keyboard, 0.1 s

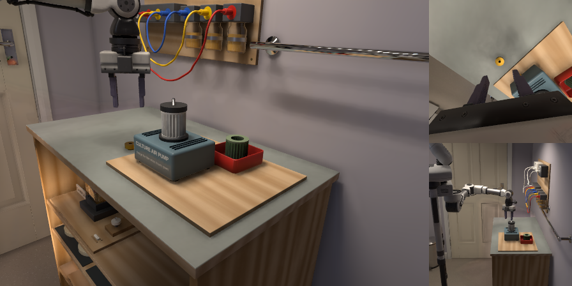R -208 167 720, 0 100 0, 98 0 19, 52. Camera 294, 1 35 94, 100 -4 0

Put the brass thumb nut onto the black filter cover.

> f20 q3
